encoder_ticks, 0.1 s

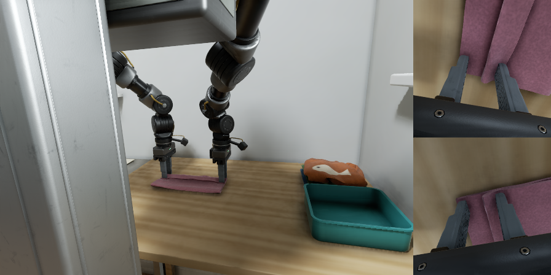R joints 59 -18 -135 15 -50 21 53, 554 -44 23, 0 0 -100, -100 0 0, 34. L joints 66 9 -121 49 -49 2 -132, 554 193 22, 0 0 -100, -100 0 0, 34. Torso joints 945. Base. Camera -274 -242 388, 93 29 -24, 28 -96 -5
2722,1841,508,2219,1476,2288,2652,34,2796,2149,670,2602,1496,2075,541,34,945,0,0,2048

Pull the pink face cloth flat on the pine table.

2725,1843,500,2228,1482,2289,2663,34,2796,2149,669,2603,1497,2075,541,34,944,0,0,2048
